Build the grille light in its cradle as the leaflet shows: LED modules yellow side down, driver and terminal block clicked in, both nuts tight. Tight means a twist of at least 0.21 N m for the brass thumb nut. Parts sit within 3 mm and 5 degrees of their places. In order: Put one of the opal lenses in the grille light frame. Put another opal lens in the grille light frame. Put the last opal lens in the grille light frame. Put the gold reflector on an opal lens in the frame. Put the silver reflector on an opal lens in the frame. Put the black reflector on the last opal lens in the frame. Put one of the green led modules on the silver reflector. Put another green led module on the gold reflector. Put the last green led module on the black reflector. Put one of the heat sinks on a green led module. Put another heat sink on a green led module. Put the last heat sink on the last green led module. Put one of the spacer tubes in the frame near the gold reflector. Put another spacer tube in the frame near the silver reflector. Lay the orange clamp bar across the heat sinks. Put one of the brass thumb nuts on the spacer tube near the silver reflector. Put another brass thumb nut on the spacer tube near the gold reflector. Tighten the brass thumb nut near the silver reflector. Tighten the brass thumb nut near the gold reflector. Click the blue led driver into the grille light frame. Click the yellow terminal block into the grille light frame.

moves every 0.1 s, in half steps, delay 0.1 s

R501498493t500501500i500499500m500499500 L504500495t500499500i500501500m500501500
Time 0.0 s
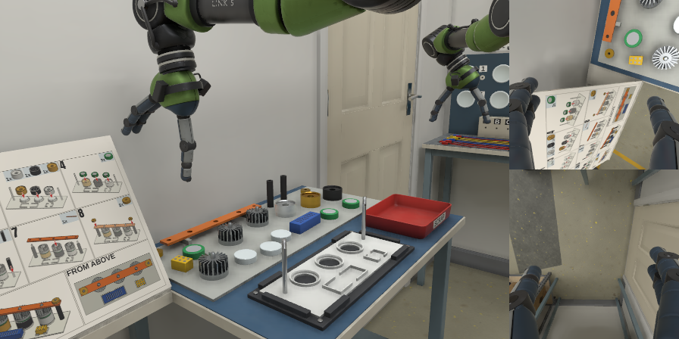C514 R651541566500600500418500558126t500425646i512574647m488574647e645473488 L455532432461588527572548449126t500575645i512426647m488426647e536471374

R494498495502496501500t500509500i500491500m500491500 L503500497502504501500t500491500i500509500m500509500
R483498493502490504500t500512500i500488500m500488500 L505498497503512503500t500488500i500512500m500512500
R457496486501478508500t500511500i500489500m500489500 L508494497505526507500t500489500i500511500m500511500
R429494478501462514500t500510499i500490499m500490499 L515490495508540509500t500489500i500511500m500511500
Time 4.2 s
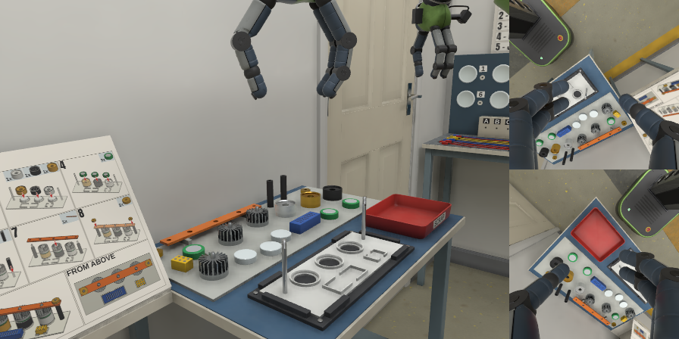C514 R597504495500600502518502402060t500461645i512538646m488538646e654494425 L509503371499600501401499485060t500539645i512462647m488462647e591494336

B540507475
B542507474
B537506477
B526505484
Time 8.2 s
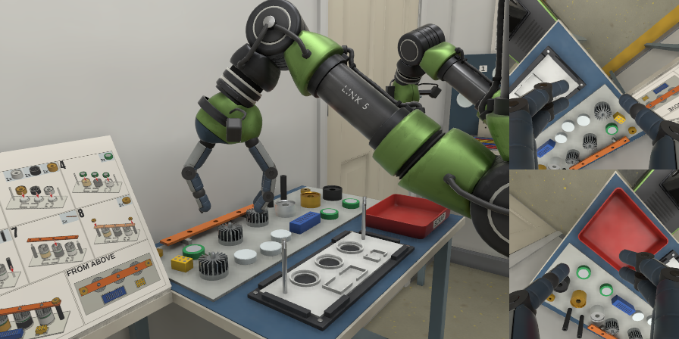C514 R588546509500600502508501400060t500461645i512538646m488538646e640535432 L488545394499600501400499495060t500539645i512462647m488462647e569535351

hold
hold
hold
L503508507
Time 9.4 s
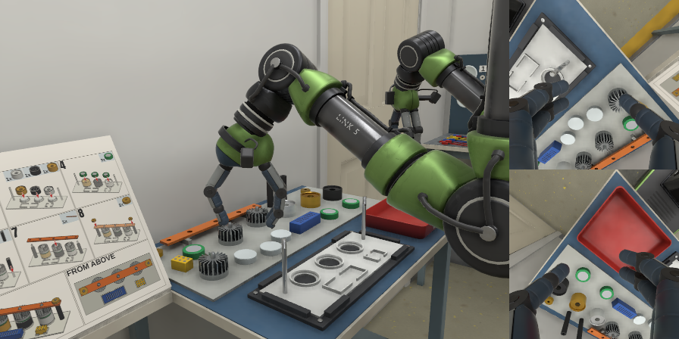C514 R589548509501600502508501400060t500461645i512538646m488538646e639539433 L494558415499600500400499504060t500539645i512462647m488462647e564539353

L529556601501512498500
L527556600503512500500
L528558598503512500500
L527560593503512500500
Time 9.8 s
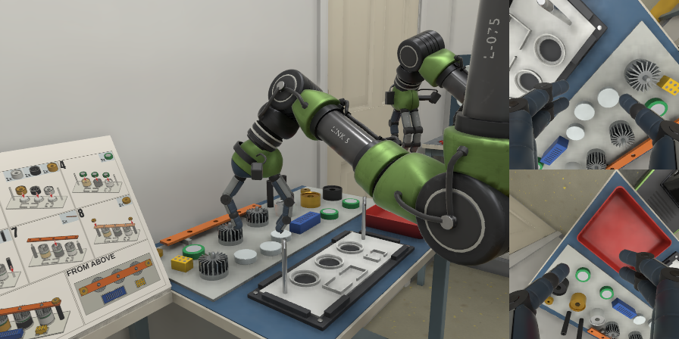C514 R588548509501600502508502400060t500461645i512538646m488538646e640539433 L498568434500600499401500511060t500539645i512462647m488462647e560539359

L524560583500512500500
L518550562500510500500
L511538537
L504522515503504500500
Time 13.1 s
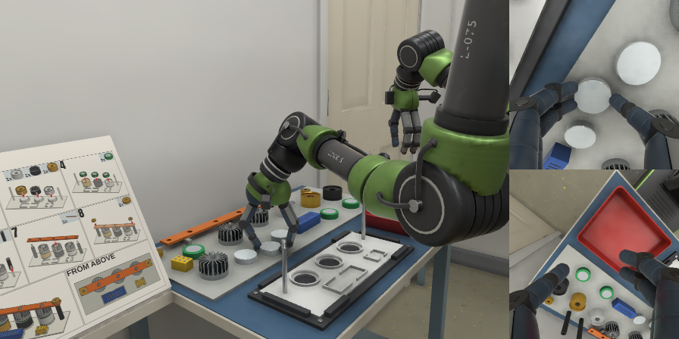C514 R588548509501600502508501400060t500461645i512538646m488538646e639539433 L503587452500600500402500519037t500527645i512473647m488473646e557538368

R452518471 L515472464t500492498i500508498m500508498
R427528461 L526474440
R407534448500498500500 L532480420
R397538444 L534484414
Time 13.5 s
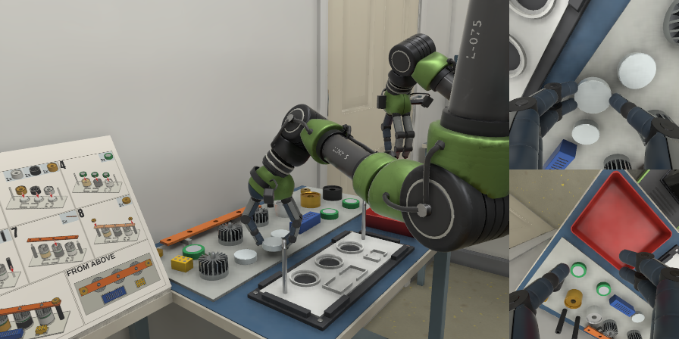C514 R581551505501600502508502400060t500461645i512538646m488538646e639539434 L505582447500600500402500519037t500527645i512473646m488473646e559539363

R392540441499498502500 L535488412t500490498i500509498
R390540441 L537492413t500489497i500510498m500509498
R390540441499498502500 L538498412500502500500t500490498i500509498m500508498
R390540441 L536504415t500491498i500507498
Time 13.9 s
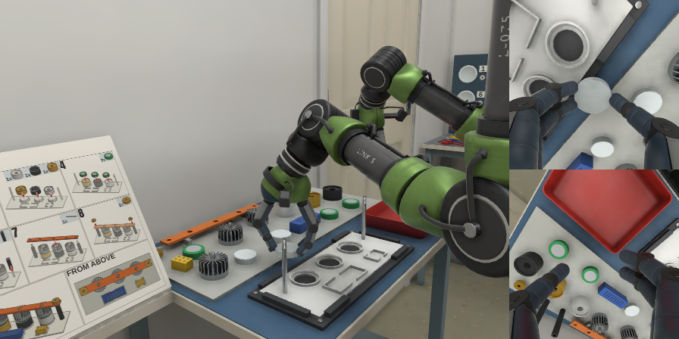C514 R562558495501600502509501400060t500461645i512538646m488538646e634539439 L511580433500600500402500519037t500527645i512473646m488473646e565539349

R391540440 L527510434
R391540440499498502500 L518516454m500507499
R391542442 L510514475
R391542442
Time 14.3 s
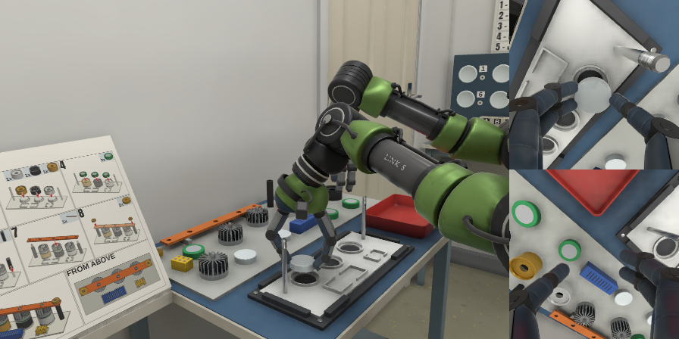C514 R543565485501600501510501400060t500461645i512538646m488538646e623538441 L516581421500600500402499520037t500527645i512473646m488473646e571537337

R391542442499498502500
R393544444
R401546447
R411544452
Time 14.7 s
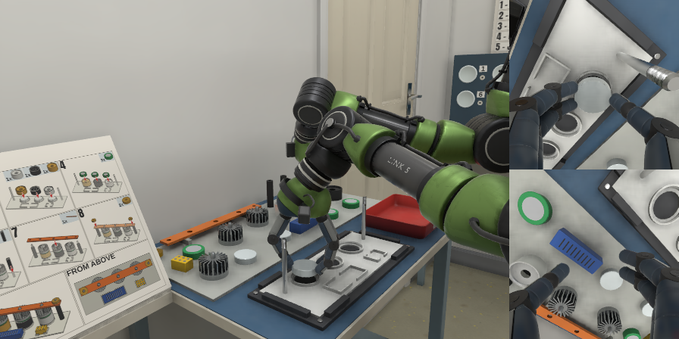C514 R523573475501600501511501401060t500461645i512538646m488538646e609535442 L517582419500600500402500520037t500527645i512473646m488473647e571537335

R436538462 L500502497501500498500
R459530475499498502500
R482520487 L501502498
hold
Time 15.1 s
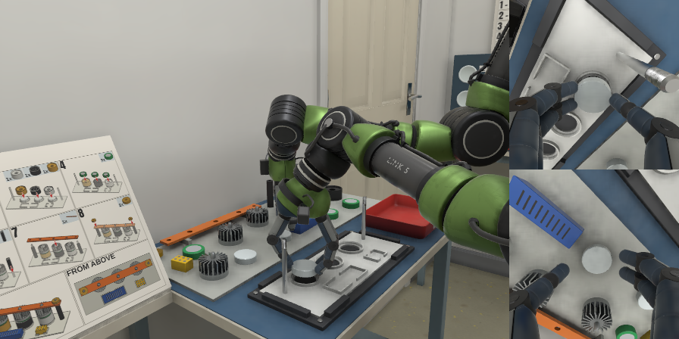C514 R510580468501600501511501401060t500461645i512538646m488538646e599532441 L517582419500600500402500520037t500527645i512473646m488473647e571537335

R500502497
hold
hold
hold
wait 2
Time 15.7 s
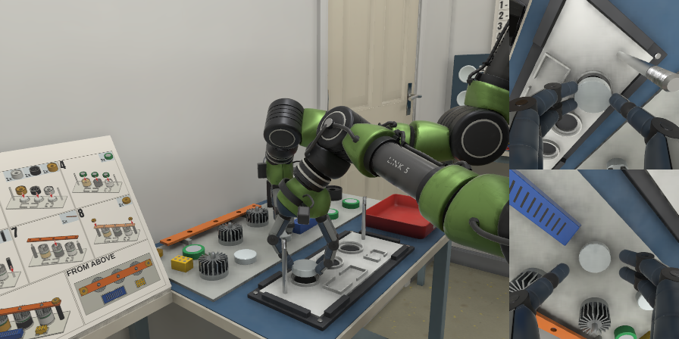C514 R509581468500600500512500401060t500461645i512538646m488538646e599532441 L517582420500600500402500520037t500527645i512473646m488473647e571537336

R501500498
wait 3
R500512497t500502500i500499500m500499500 L501506496
R500524497t500506500i500495500m500495500 L501510496
R501530496t500502500i500498500m500498500 L501512496
R501528496t500507499i500494499m500494499 L502512497
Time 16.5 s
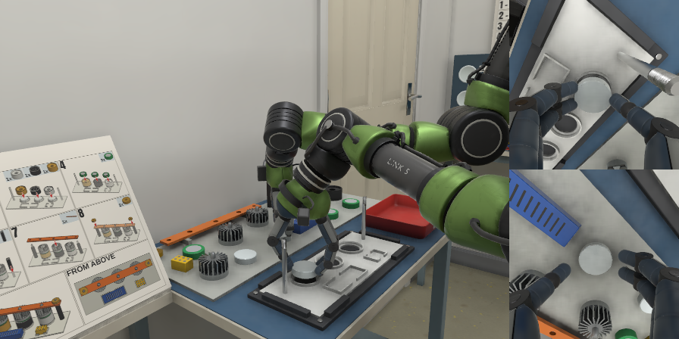C514 R509583468500600500512500401055t500464645i512536646m488536646e599532441 L517582419500600500402500520037t500527645i512473646m488473647e571537335

R501522496t500499500i500499500m500499500 L502512497
R501514498 L502512497
R501508498i500502501m500502501
hold
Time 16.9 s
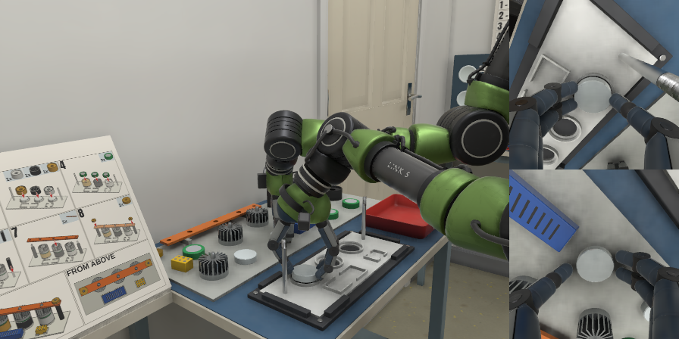C514 R509587468500600500512500401052t500465645i512534646m488534646e599532441 L517584419500600500402500520037t500527645i512473646m488473647e571537335

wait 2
Rt500504501i500495500m500495500 Lt500493499i500506499m500506499
Rt500512501i500488500m500488500 Lt500498500i500502500m500502500
Rt500509500i500492500m500492500 Lt500501500i500499500m500499500
Rt500505499i500496499m500496499 Lt500502500i500498500m500498500
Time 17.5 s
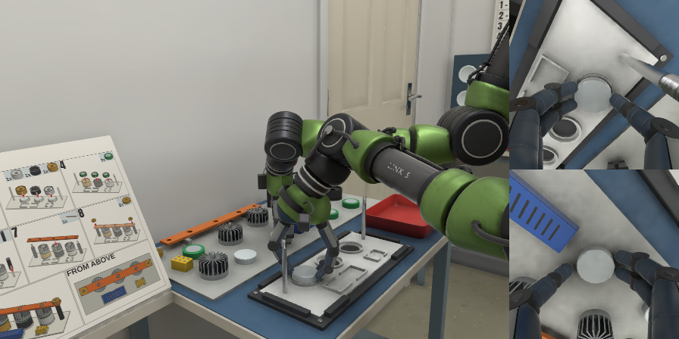C514 R509587468500600500512500401046t500468646i512531647m488531647e599532441 L517584419500600500402500520038t500527645i512473647m488473647e571536335

Rt500508497i500493498m500493498 Lt500503500i500497500m500496500
Rt500513496i500489497m500489497 Lt500504500i500496500m500496500
Rt500513496 Lt500506500i500495500m500495500
Ri500489498 Lm500496500
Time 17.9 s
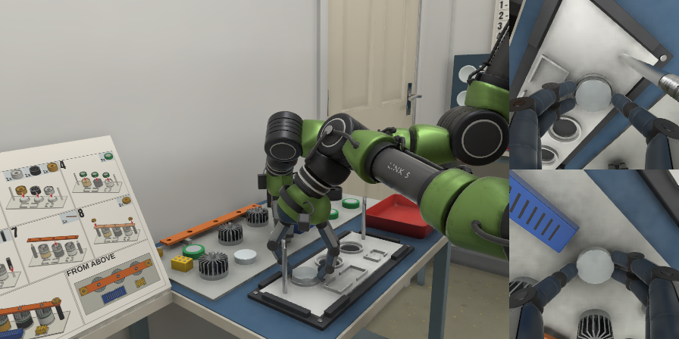C514 R509587468500600500512500401037t500473645i512527647m488527646e599532441 L517584419500600500402500520044t500531645i512470647m488469647e571536335

Li500497500
Ri500489497 Lt500502500
L501500498
L500490497
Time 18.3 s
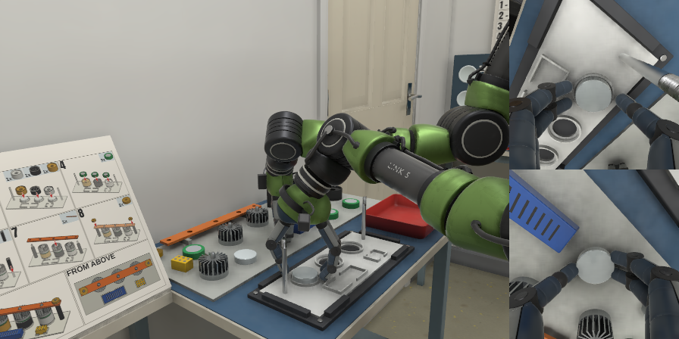C514 R509587468500600500512500401037t500473645i512527647m488527646e599532441 L517584419500600500402500520052t500535645i512466647m488466647e571536335

R501498496 L496476499
R502488497 L475456504500502500500
R506476495 L451442510
R527464482 L430434516499504502500
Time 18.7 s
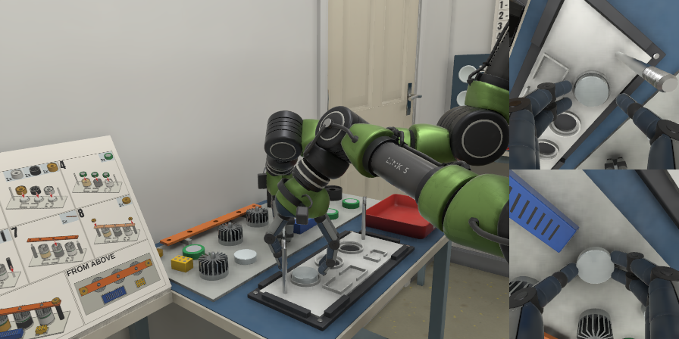C514 R509586468500600500512500401037t500473645i512527647m488527646e599532441 L516580420500600500402500520053t500536645i512466647m488466647e571537336

R555458468500502500500 L420436519
R577466454 L416436521499504502500
R590478446500500500500 L415438520
R594492444 L415442520500504500500
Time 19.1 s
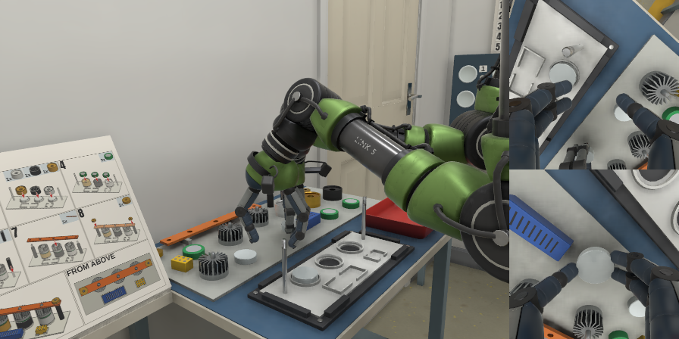C514 R517580464499600500511500401037t500473645i512527647m488527646e606535440 L502569423500600500402500522053t500536645i512466647m488466647e567539348

R597500443 L416450519
R594506444 L431470515
R589512448 L453490511500502503500
R568518460 L476502503
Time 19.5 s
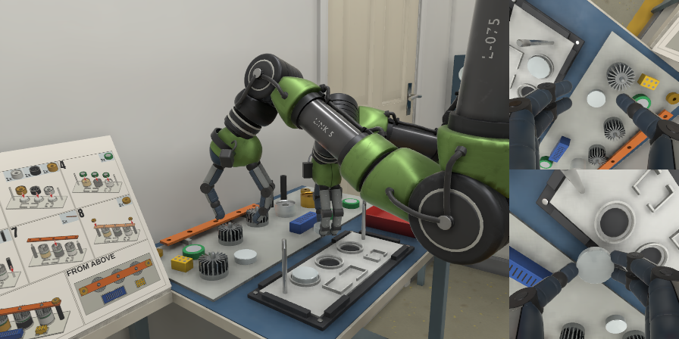C514 R534579455499600500511500401037t500473645i512527647m488527646e623538438 L488560427501600500403501524053t500536645i512466647m488466647e557539361

R544520472 L491502499
R520516485
hold
R502504497
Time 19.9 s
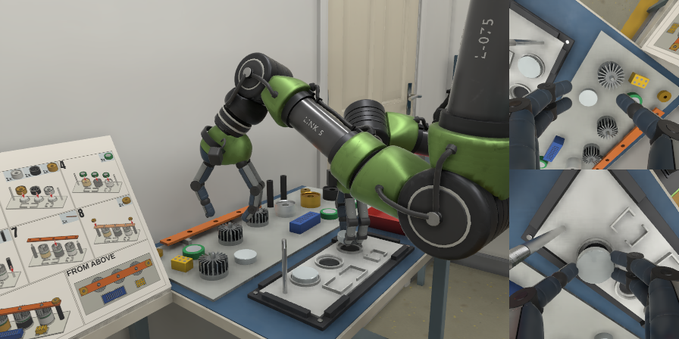C514 R543581450499600500511500401037t500473645i512527647m488527646e632539438 L484559428499600500403499525053t500536645i512466647m488466647e556539362

hold
hold
hold
hold
R501506496
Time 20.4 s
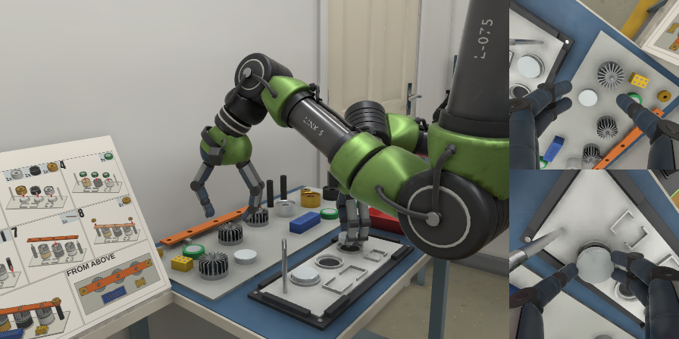C514 R543582450500600500511500401037t500473645i512527647m488527646e632539438 L484559428499600500403499525053t500536645i512466647m488466647e556539362

R501512496
R501516496
R501514496
R500510497
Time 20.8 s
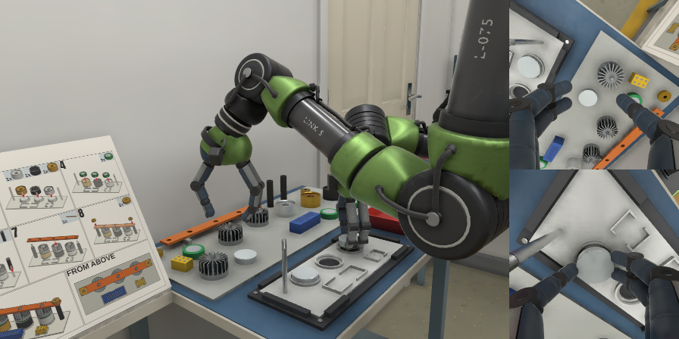C514 R543584449500600500512500401037t500473645i512527647m488527646e632539438 L484560428499600500403499525053t500536645i512466647m488466647e556539362

hold
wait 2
Rt500508498i500491498m500492498 Lt500504500i500496500m500496500
Rt500503499i500497499m500497499
Rt500499500i500501500m500501500 Lt500503500
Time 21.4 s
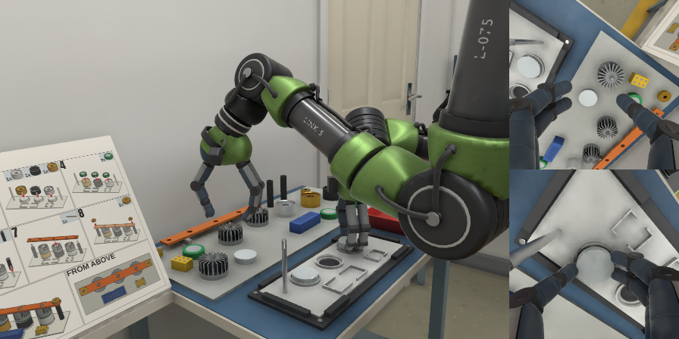C514 R543584450500600500511500401037t500473645i512527647m488527646e632539438 L484560428499600500403499525054t500536645i512465647m488465647e556539362

Rt500498500i500502500m500502500
Rt500497500i500503500m500504500
Rt500496500i500504500m500504500
Rt500488500i500512500m500512500
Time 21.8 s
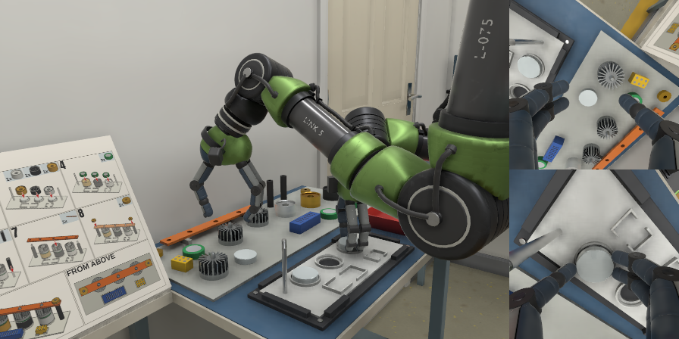C514 R543584450500600500511500401043t500470645i512530647m488529646e632539438 L484560428499600500403499525060t500539645i512462647m488462647e556539362

Rt500487500i500513500m500513500
hold
hold
hold
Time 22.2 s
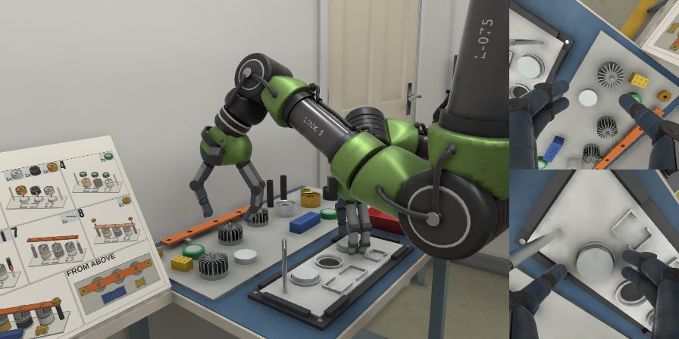C514 R543584450500600500511500401068t500457645i512542647m488542647e632539438 L484560428499600500403499525060t500539645i512462647m488462647e556539362

Rt500499501
R501498496 L501504498
R501488496 L504512505
R500476503 L507526515501498498500
R496464529 L514550532501496498500
R494460560 L520572548500494500500
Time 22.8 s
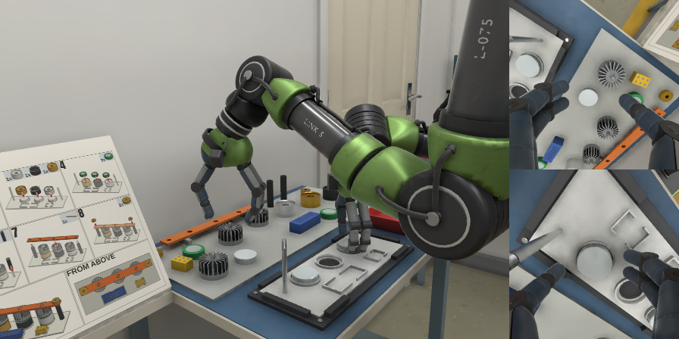C514 R543582450500600500512500401070t500456646i512543647m488543646e632539438 L485561429500600500403500524060t500539645i512462647m488462647e556539362

R488464590 L524586559500494500500
R488474607 L524586559500494500500
R486482617 L519570546
R486488617 L512548531
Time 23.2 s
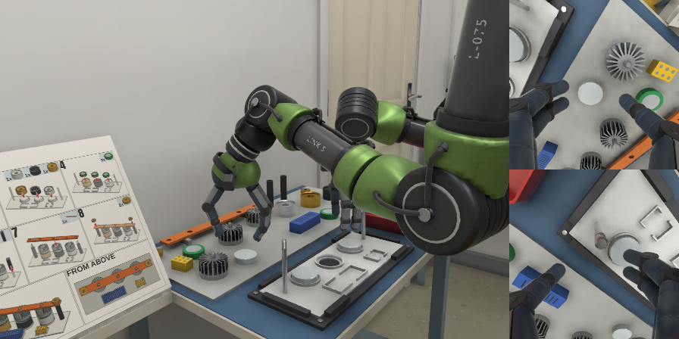C514 R541576464500600499512499401070t500456646i512543647m488543646e629539438 L489575439500600499402500521060t500539645i512462647m488462647e556538364

R484492619 L508526513
R484494619502500501500
R486496620
R486498620 L501502498
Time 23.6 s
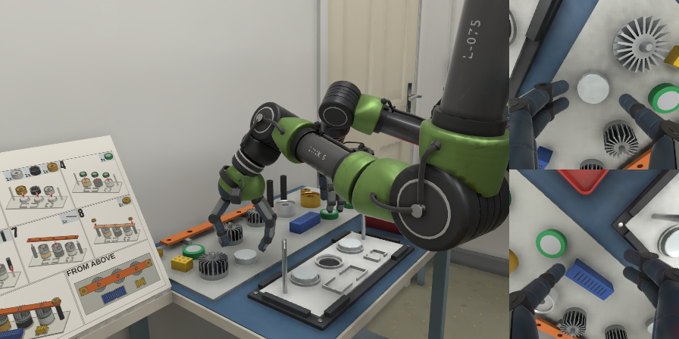C514 R538574485500600499512499401070t500456646i512543647m488543646e622538442 L490581443500600499402500520060t500539645i512462647m488462647e555538366

R486500620
R484502619
R486506613
R486508603
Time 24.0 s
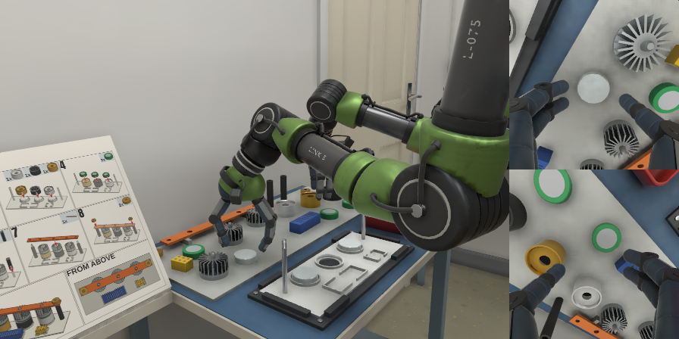C514 R536574507500600499511499401070t500456646i512543647m488543646e614536449 L490581444500600500402500520060t500539645i512462647m488462647e555538366

R490512576
R494514550
R499512522
R500506507
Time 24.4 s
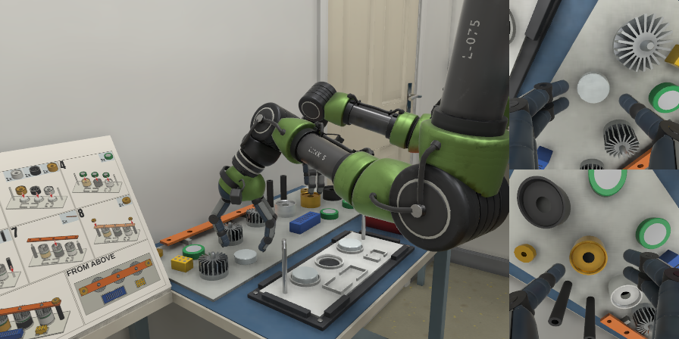C514 R533576523500600499511499401070t500456646i512543647m488543646e608533456 L490581444500600500402500520060t500539645i512462647m488462647e555538366

hold
hold
L501512496501498498500t500497500i500503500m500503500
L501524496t500496500
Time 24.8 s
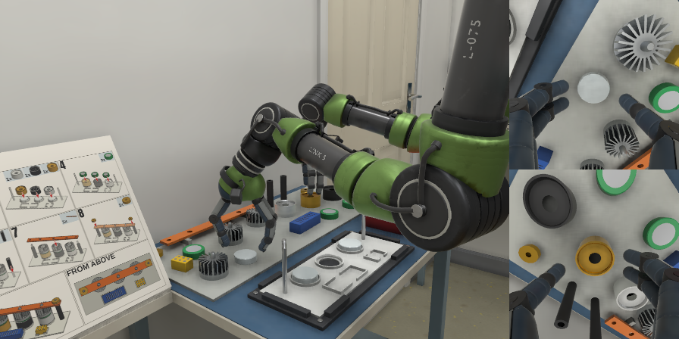C514 R533577524499600500511500401070t500456646i512543647m488543646e608533456 L490581443500600500402500520060t500539645i512462647m488462647e555538366

L501530496t500497500
L500528497502500501500t500495499i500504499m500504499
L500520497t500499500i500501500m500501500
L500514497t500501500
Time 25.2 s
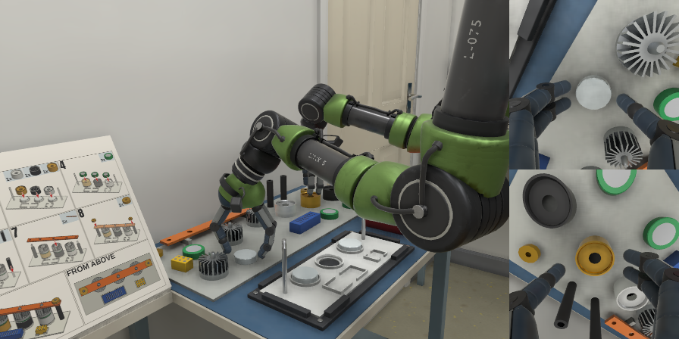C514 R533577524499600500511500401070t500456646i512543647m488543646e608533456 L490585443501600500402501519053t500535645i512465646m488465647e556538365

hold
hold
hold
Lt500496500i500504500m500504500
Lt500488500i500512500m500512500
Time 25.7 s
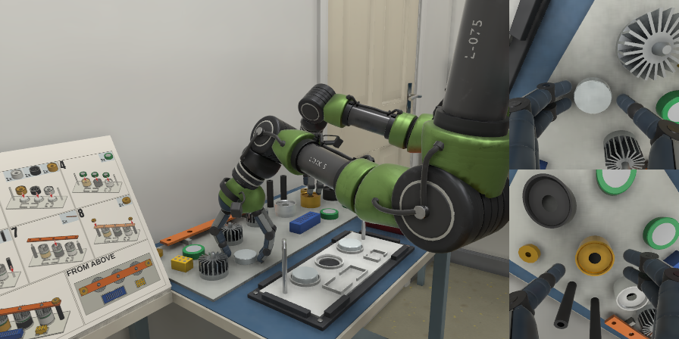C514 R533577524499600500511500401070t500456646i512543647m488543646e608533456 L490587443500600500402500519054t500536645i512465647m488465647e556538365

hold
Lt500497499i500503499m500503499
Lt500494498i500505498m500505498
Lt500488496i500509497m500509497
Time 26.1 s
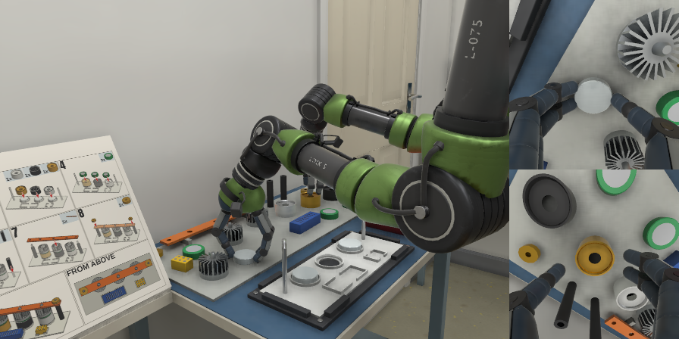C514 R533577524499600500511500401070t500456646i512543647m488543646e608533456 L490587443500600500402500519040t500529645i512473647m488472647e556538365

L502500497
L503490495t500488497i500509498m500510498
L512480494i500510498
L540474489500502500500
